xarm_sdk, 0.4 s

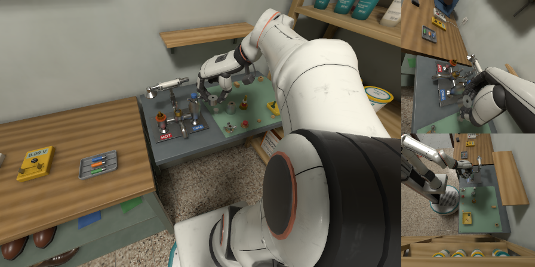R 508 -73 1027, 18 -9 -98, 65 76 4, 29, tips 21 42 176, 34 93 178, 8 92 177, -14 61 80, -31 59 72. Base. Head -17 49. Camera 15 133 1416, 63 -20 -75, -30 -96 0
arm.set_servo_cartesian([507.6, -72.9, 1027.0, 177.5, 11.2, 139.3])
arm.set_gripper_position(181)
arm.move_thumb(21.1, 42.0, 176.2)
arm.move_index(33.7, 92.8, 178.0)
arm.move_middle(8.4, 91.9, 177.5)
arm.move_ring(-14.2, 60.9, 79.6)
arm.move_little(-31.0, 59.1, 72.3)
base.move(0.0, 0.0, 0.0)
head.move(-17.2, 48.6)

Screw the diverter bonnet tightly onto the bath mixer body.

arm.set_servo_cartesian([522.4, 14.3, 1065.7, 177.5, 10.3, 134.4])
arm.set_gripper_position(91)
arm.move_thumb(23.0, 61.2, 170.9)
arm.move_index(31.9, 81.1, 174.8)
arm.move_middle(8.3, 83.4, 174.4)
arm.move_ring(-14.6, 60.6, 79.7)
arm.move_little(-30.2, 58.6, 72.8)
